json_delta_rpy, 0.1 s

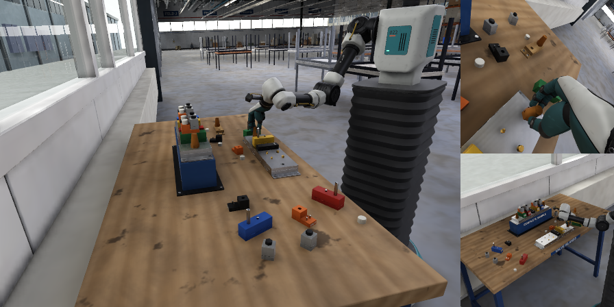R 502 -385 943, 0 -1 -100, -27 -96 1, 14, tips 14 31 124, 24 60 125, 6 59 126, -11 43 55, -22 42 51. Base. Camera 1408 452 1327, -62 -69 -37, -74 68 -4

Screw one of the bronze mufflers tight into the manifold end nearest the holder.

{"arm": {"position": {"x": -0.4, "y": -0.4, "z": -0.1}, "rotation": {"roll": 0.1, "pitch": 0.1, "yaw": 0.1}, "grip": 0.00, "thumb": {"thumb_x": -2.0, "thumb_y": -7.5, "thumb_z": 2.0}, "index": {"index_x": 1.0, "index_y": 4.1, "index_z": 1.1}, "middle": {"middle_x": 0.4, "middle_y": 5.5, "middle_z": 2.0}}}
